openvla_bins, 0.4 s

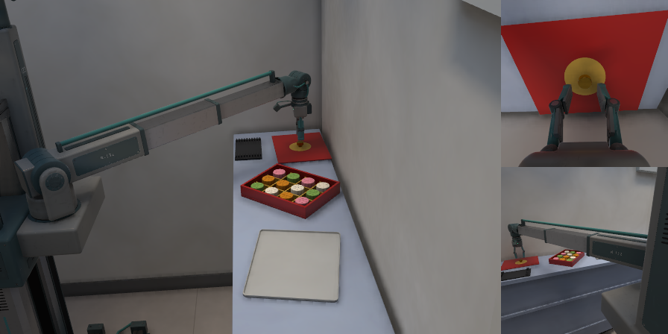R 204 -134 2245, 5 90 43, -3 -43 90, 44. Base. Camera 938, -6 -90 -44

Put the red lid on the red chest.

128 132 130 128 128 128 116 128 128 128
